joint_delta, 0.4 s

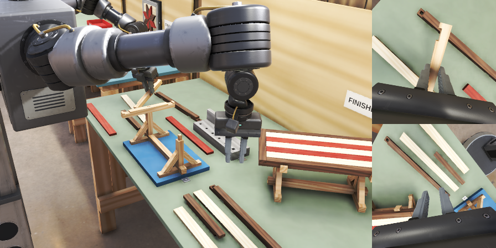R joints 114 55 -125 119 -71 5 93, 441 -389 208, 0 0 -100, -84 55 0, 24. L joints 93 47 -123 98 -55 -19 -10, 559 406 90, 28 14 -95, 50 -86 2, 19. Torso joints 821. Base. Camera -66 -1016 714, 44 77 -46, 87 -49 1

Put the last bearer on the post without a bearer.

R499500500500500499501500 L512501484541508422357481 B500500500
